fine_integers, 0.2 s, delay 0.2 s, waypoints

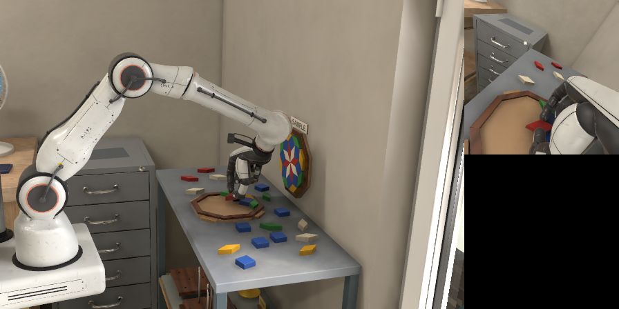R 609 74 37, -20 4 -98, 14 99 1, 8, tips 24 45 155, 25 84 157, 9 64 89, -14 60 79, -31 59 72. Base. Camera -21 -1311 618, 39 87 -28, 92 -40 3
60903,7383,3667,-2023,-29330,-380,809,2424,4465,15459,2518,8449,15715,928,6357,8910,-1444,6023,7938,-3106,5945,7198,0,0,0

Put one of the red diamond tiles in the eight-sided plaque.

60854,7577,3692,-2075,-29353,-276,0,2455,5025,15240,2616,7867,15422,930,6360,8900,-1481,6072,7914,-3042,5937,7187,0,-12,0
